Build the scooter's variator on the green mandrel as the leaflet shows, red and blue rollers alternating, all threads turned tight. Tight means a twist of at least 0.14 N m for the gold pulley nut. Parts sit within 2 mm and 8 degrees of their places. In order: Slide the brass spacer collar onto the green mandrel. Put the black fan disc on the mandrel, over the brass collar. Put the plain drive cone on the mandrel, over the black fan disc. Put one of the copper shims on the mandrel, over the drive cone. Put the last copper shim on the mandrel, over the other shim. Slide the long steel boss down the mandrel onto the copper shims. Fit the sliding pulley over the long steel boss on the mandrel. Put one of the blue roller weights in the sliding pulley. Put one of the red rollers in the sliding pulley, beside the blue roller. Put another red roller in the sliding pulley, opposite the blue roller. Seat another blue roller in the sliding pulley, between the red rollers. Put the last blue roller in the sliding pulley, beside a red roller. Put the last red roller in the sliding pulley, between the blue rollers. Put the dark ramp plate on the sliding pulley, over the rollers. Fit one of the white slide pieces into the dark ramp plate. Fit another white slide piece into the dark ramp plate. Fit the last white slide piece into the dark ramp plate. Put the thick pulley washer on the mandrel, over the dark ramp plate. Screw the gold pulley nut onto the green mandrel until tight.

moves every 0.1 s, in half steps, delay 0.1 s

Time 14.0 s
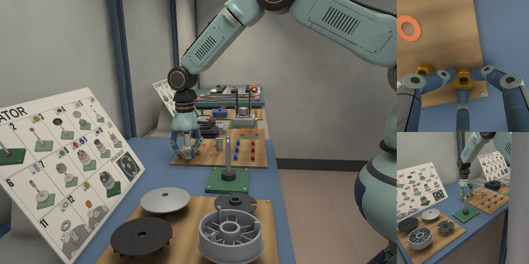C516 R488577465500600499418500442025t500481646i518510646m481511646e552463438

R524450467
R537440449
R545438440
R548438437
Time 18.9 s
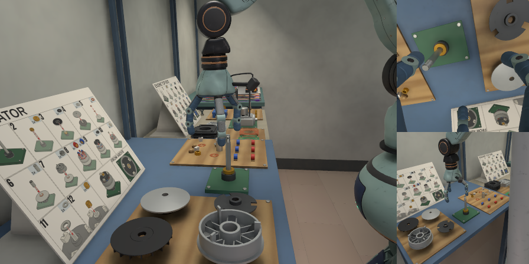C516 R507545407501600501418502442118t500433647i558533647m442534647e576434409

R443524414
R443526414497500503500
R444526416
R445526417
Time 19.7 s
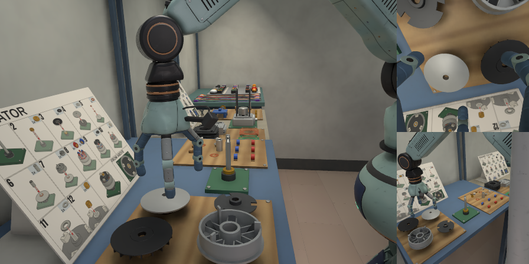C516 R482556370501600501418501443118t500433647i558533647m442534647e553455391

R453552429
R465546448
R476534465497500503500
R488518484
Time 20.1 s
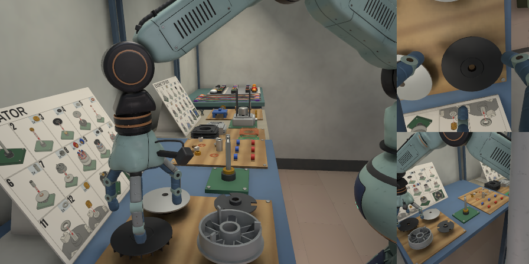C516 R472567356501600500418500443118t500433647i558533647m442534647e545468384

R496506496
hold
hold
R506514497
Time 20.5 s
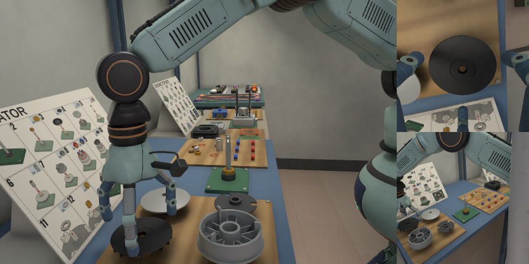C516 R472568355500600499418500442118t500433647i558533647m442534647e545468384

R510526496
R507526499
R503520500
R500512500
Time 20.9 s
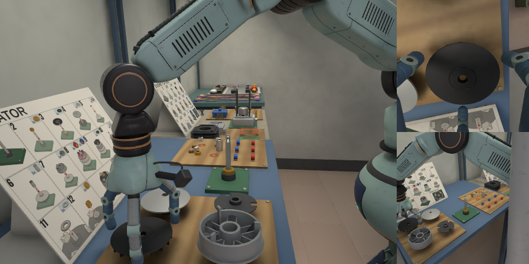C516 R473573355500600499418500442118t500433647i558533647m442534647e544470383

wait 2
Rt500508500i496498500m504497500
Ri491495500m509494500
Rt500506500m509495500
Rt500501500i496498500m504498500
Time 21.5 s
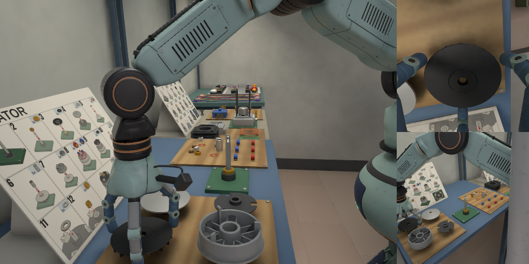C516 R473573355500600499418499442103t500440647i551529647m449529647e544470383

Ri497499500m503499500
Rt500501500i501500500m499501500
Rt500503500
Rt500501500i498499500m502499500
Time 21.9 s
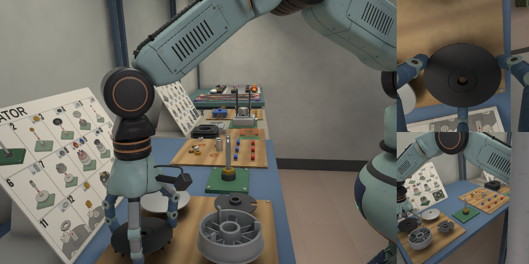C516 R473573355500600499418499442102t500441647i551529647m449529647e544470383

Rt500502500i496498500m504498500
Ri495497500
R500498500t500502500
R500492500m503498500
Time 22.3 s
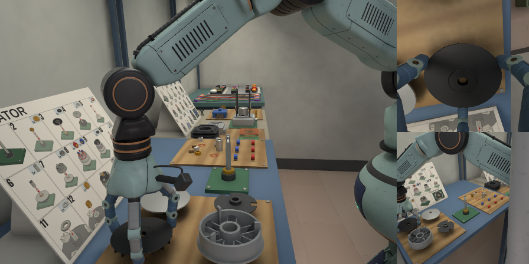C516 R473573355500600499418499442100t500441647i550529647m450529647e544470383

R501484501i497498500
R505472509
R512462519
R528460545
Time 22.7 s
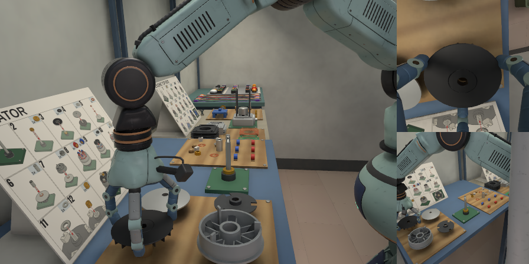C516 R475566358500600499418499442100t500441647i550528647m450528647e547466385

R542462570
R550464581
R552464583
R552464583
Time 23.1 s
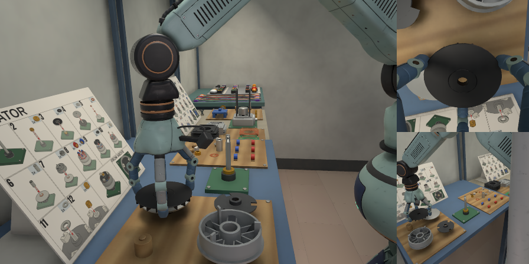C516 R485560373499600499418499442100t500441647i550528647m450528647e556451395

R550464581
R552464583
R550464581
R552462583
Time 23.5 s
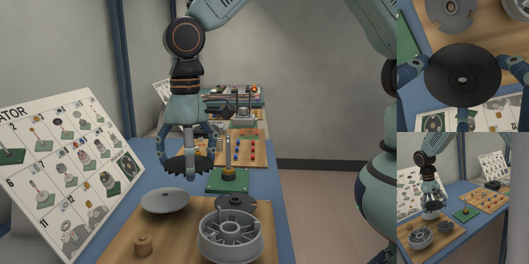C516 R498551393499600499418499442100t500441647i550528647m450528647e567440404

R552466583
R552472583
R550478584
R553486587
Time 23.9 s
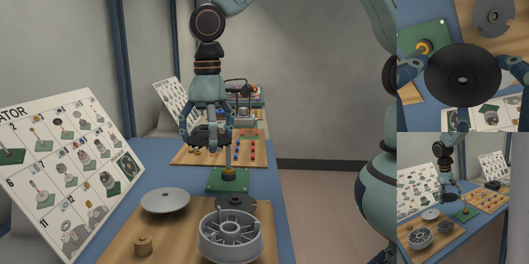C516 R508545409499600499418499442100t500441647i550528647m450528647e579432411

R553494584
R543504567
R529512547
R513508526
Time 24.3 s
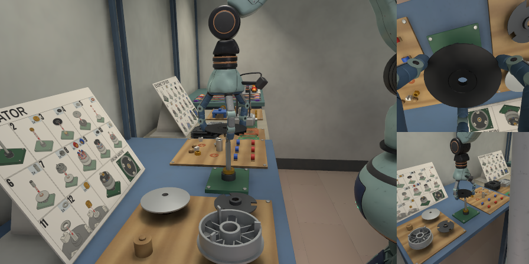C516 R518546424499600499418499442100t500441647i550528647m450528647e586430416

R504502507t500503500i498497500
R500500500501500499500
hold
R500502500501500499500
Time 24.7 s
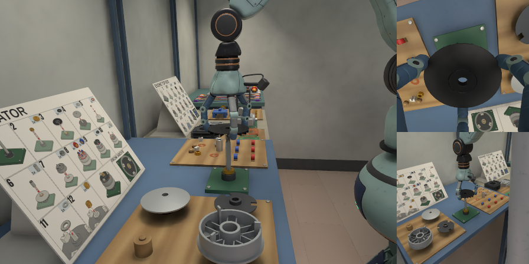C516 R518546425500600499418500442100t500441647i550528647m450528647e585430416

R499508499
R497518497501500499500
R499526499
R500530500501500499500
